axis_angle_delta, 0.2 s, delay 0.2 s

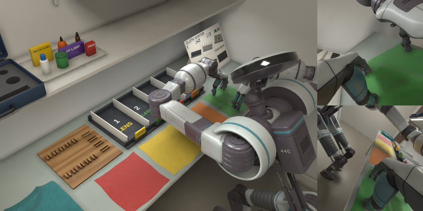R 388 -411 26, 0 1 -100, 4 100 1, 71, tips 21 13 153, 30 104 155, 6 105 155. L 569 -430 27, -1 -2 -100, 5 100 -2, 73, tips 22 -10 153, 29 -104 155, 6 -104 155. Base. Camera -192 963 1131, 53 -57 -63, -72 -69 2

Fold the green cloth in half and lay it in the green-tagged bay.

right position: 0.0 0.0 -0.1; rotation: -0.68 -0.73 0.03 0.2; gripper: 7.3; thumb: 0.0 -0.1 0.0; index: 0.0 0.0 0.0; middle: 0.0 0.0 0.0
left position: 0.0 0.0 -0.3; rotation: -0.73 -0.59 0.35 0.2; gripper: 7.3; thumb: 0.0 -0.1 0.0; index: 0.0 -0.1 0.0; middle: 0.0 0.0 0.0
base: 0.0 0.0 0.0
